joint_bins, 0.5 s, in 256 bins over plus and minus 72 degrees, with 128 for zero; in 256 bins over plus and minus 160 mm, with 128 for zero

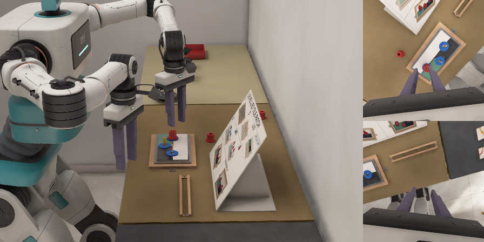R joints 94 58 -94 139 -89 88 -79, 295 -198 112, 0 0 -100, -33 -95 0, 51. L joints 98 41 -104 117 -90 80 -143, 393 150 84, 2 1 -100, -63 -78 -2, 36. Torso joints 273. Base. Camera 578 -1612 822, -9 92 -39, 100 9 -1

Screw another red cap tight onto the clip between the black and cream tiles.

128 128 128 128 128 128 128 101 126 127 130 119 129 130 186 72 128 128 128 128
